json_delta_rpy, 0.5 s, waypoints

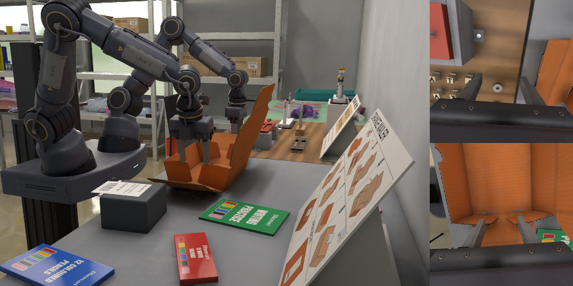R 483 -140 912, 1 20 -98, 100 -2 0, 59. L 491 296 883, 0 1 -100, -2 -100 -1, 70. Base. Camera 838 -1050 1195, -30 92 -24, 95 31 1

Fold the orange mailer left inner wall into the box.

{"right": {"position": {"x": -0.2, "y": 4.1, "z": -10.7}, "rotation": {"roll": 0.0, "pitch": 0.4, "yaw": 0.0}, "grip": 0.35}, "left": {"position": {"x": -2.4, "y": -81.6, "z": 71.8}}}
